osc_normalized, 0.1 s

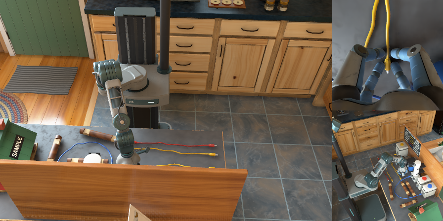R 586 9 19, 6 3 -100, 94 -34 4, 26, tips 0 -22 158, 23 0 158, 0 23 158, -23 0 158. Base. Camera 1458 170 1401, -68 0 -73, -1 100 1

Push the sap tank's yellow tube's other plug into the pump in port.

[0.000, 0.000, 0.000, 0.000, 0.000, 0.000, 0.80, 0.000, 0.007, -0.001, -0.006, 0.000, -0.001, 0.000, 0.000, 0.000, 0.000, 0.000, 0.000, 0.000, 0.000, 0.000]
